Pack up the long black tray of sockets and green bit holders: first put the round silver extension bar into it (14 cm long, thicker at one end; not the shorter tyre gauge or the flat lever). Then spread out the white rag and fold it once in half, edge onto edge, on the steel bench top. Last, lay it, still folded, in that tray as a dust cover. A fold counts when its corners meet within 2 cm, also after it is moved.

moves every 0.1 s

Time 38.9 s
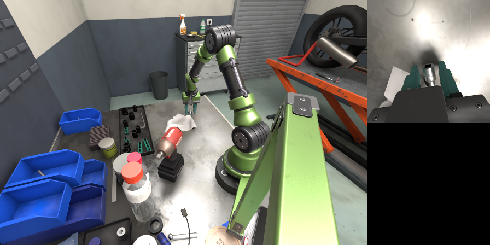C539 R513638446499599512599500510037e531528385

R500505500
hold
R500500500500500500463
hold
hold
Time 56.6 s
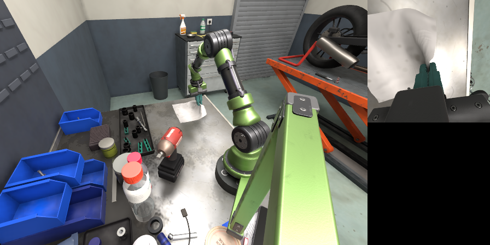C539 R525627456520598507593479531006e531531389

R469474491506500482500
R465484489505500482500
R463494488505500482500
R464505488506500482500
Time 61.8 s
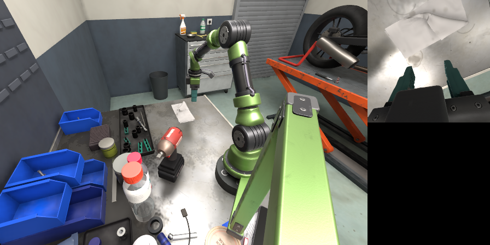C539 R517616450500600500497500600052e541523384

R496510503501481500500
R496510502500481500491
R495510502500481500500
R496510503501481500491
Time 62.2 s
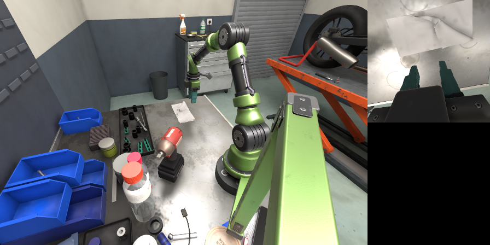C539 R515619451500600501472499596040e541525386

R496510503501481500500
R496510502500482500491
R496510502500481500500
R497510503500481500491
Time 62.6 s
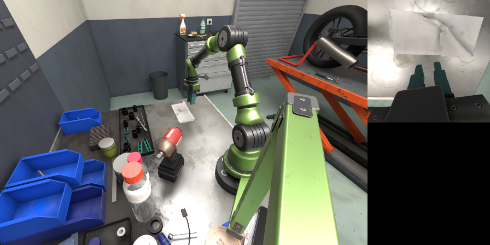C539 R513624452499600501443499582015e542528389

R496510503500481500500
R495510503501481501494
R496512502501481501500
R497514502500482500495
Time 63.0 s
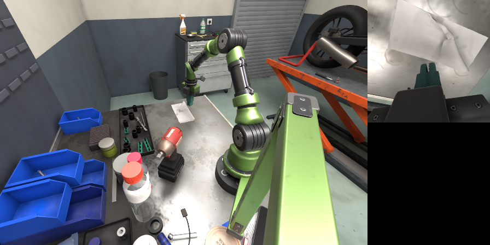C539 R512629453498600502423498563000e542530393

R497521502500486500500
R498526502500491500500
R499524500
R499518500500499500538
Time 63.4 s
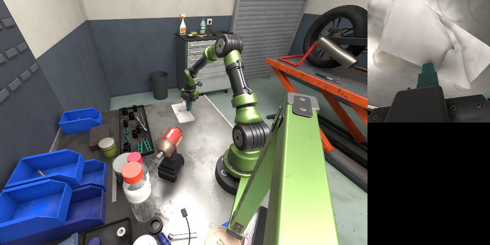C539 R511638453498600501416498554000e542535397

R496510502
R492503505500500500540
R491501506500500500540
R491501506500500500540
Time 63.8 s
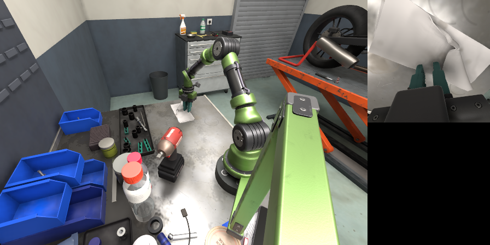C539 R508640455498600501416498554026e540538399

R491501506500500500540
R491501505500500500540
R491501505500500500540
R491501506500500500532
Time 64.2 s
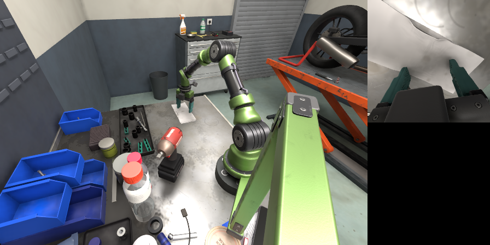C539 R504640458499600501416498554084e538540400

R491501506
R492501506
hold
R498499501
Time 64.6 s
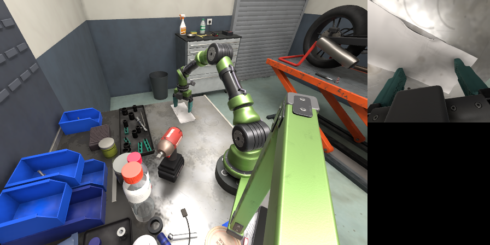C539 R501640460499600501415499553094e536543402

R499492500
R500483500501501501500
R501473499501503500500
R502468497500507500500
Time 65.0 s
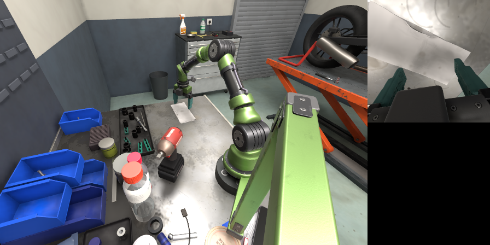C539 R501632459499600502417498556094e537539399

R504465493499511500500
R506465491499515500500
R506464489500517500500
R506464489500517499500
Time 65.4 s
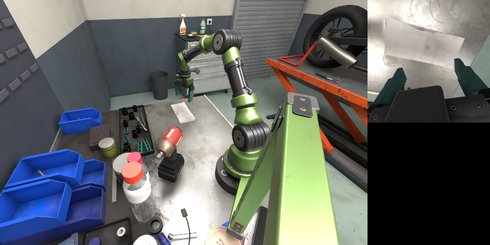C539 R503616455499600502432498573094e538531392

R506464489499517499500
R506465489499517500500
R506465489499518500500
R506464489499518500500
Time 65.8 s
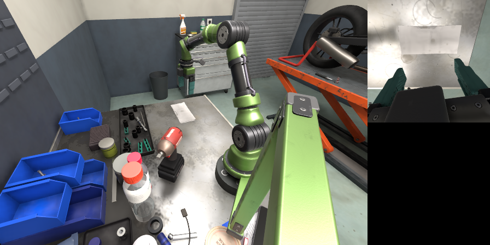C539 R506603451499600501450499587094e540524384

R506464489499517500500
R506465490499516499500
R504471491500514499500
R504478493500511500500
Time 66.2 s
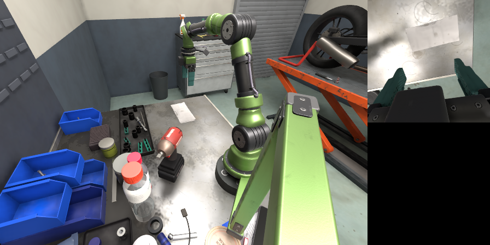C539 R508587446500600501474499597094e541519377

R502489496
R501496499
R500500500
hold
hold
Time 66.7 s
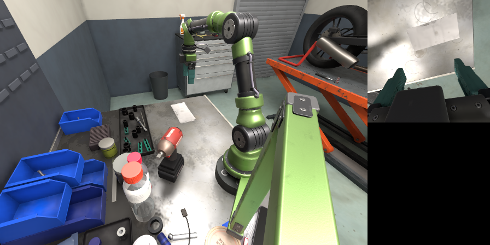C539 R509585446500600500476500597094e542518376

hold
R499508497500500500494
R498518493501499500481
R497529489501498500500
R497538485502497500470
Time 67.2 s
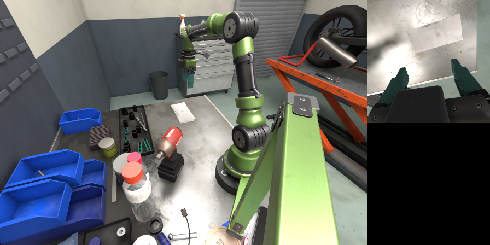C539 R508593443500600501475499597076e542518374

R497544483502497501500
R496545482502497501485
R496545482502496501500
R496545482502496501486
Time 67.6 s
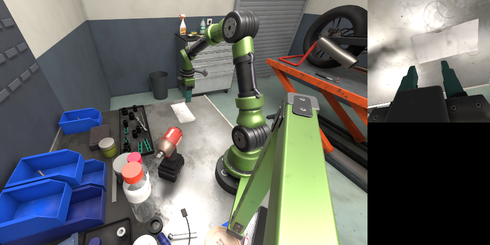C539 R507612436498600504470496595047e541518373

R497545483502497500500
R497543484502497500496
R497536488502497501500
R498528493
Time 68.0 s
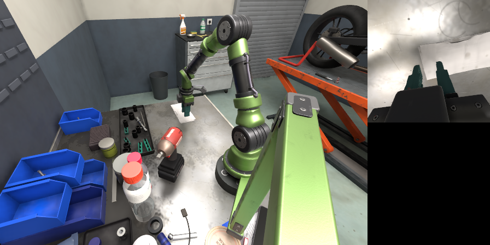C539 R505630429498600507466493594029e538520377

R499522496
R500519497
R500517499
R500515500500500500497
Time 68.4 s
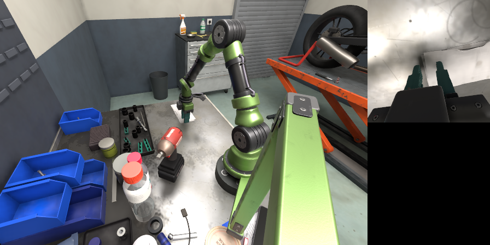C539 R505638428497600507466492594029e536523381

R500509500
hold
hold
R500502501501500500488
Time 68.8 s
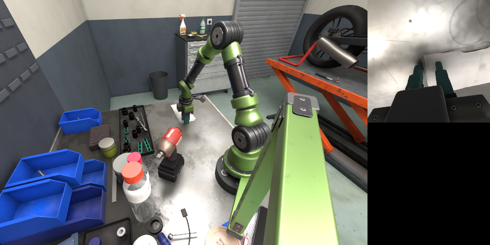C539 R505640428498600506465493594027e535524382

hold
hold
hold
hold
R499502502500500500492
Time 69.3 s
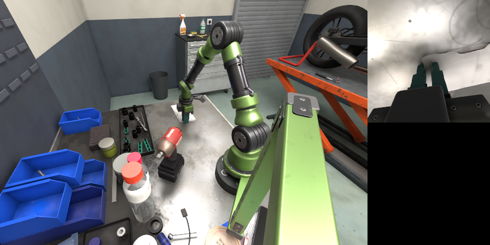C539 R505640428498600507465493593009e535524382

R498502504500500500492
R498502506
R499501506
R499501505500500500500
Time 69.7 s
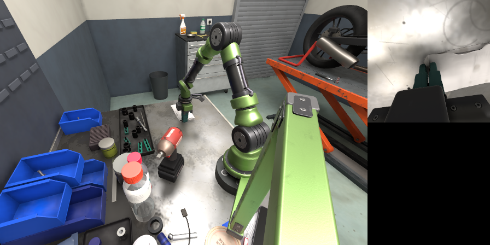C539 R504640430497600507465492593007e534525383

hold
R500498501
R500493502498500499500
R499487504497500499500
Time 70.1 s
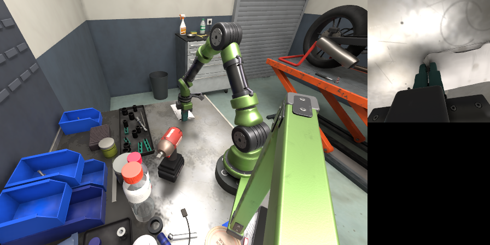C539 R504638431498600505465494594007e535525383

R498482505496500499500
R498481505497500499500
R499484503497500499500
R499489502497500499500
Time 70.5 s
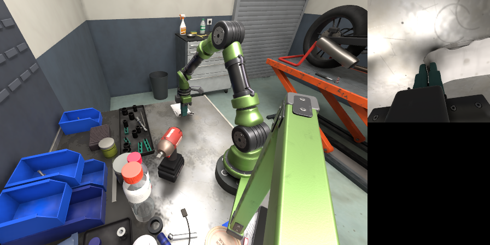C539 R503631433499600501465499594007e536524382

hold
hold
hold
hold
R499494504
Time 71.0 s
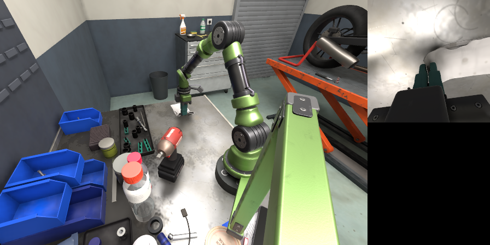C539 R503630433500600500465500594007e536524382

R497487510501500500500
R494478516502500500500
R492471521502500501500
R489464524502500501500
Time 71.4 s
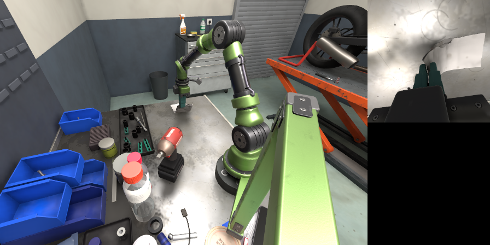C539 R500620440499600502465498594007e536523382

R486461526503500501500
R480461524503500501500
R475463521503501501500
R469465517504501501500
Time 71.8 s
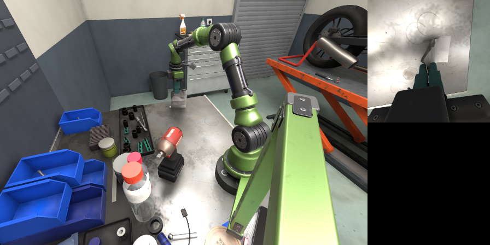C539 R493605449498600506466494594007e534525383

R465467513504501502500
R461469510504501502500
R459471508505501502500
R457475505506501502500
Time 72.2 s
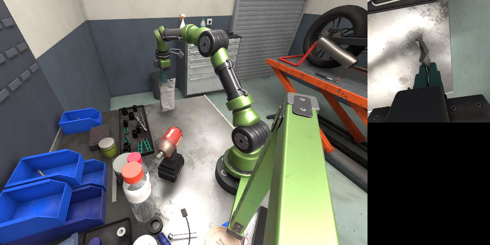C539 R477592454496599512467487594007e526530385

R456478502507501502500
R455483498508501503500
R455488495509501503500
R455493492510500503500
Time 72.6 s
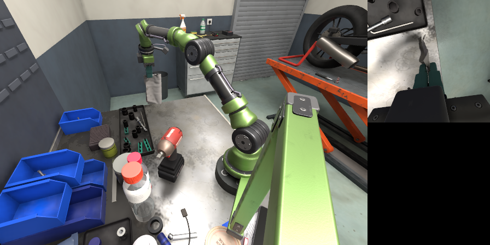C539 R458584453493597523469476592007e516536384

R455497490511500504500
R456500488511500504500
R457502487511500504500
R458501486511500504500
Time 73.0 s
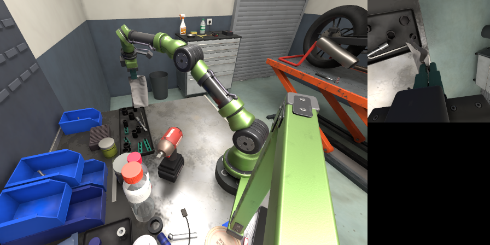C539 R437584447487591540471458586007e507539379

R461502486510500504500
R472506486507500503500
R484509485504500501500
R495511483
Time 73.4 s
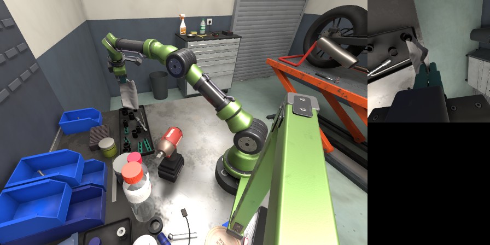C539 R426587440485586548473450582007e502541373

R501513482
R505514478
R507515473499499500500
R509516469
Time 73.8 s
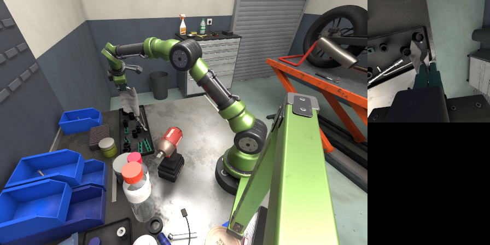C539 R428593430484586548472450582007e505534368

R509517468
R509519468
R509521469
R508523470
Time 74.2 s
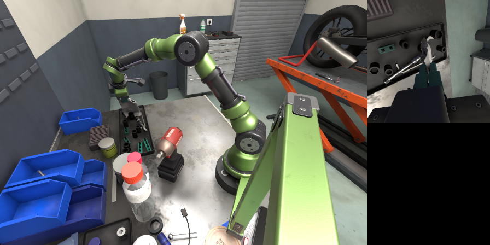C539 R432601417484586548472450582007e509528360

R508524471
R508526472e502496491
R507526473
R507527473
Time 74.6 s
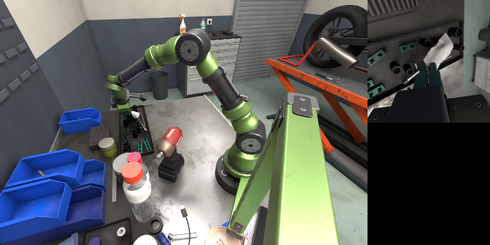C539 R436612405484587547472450582007e510526356

R507527473
R507527475
R507526476
R505521481
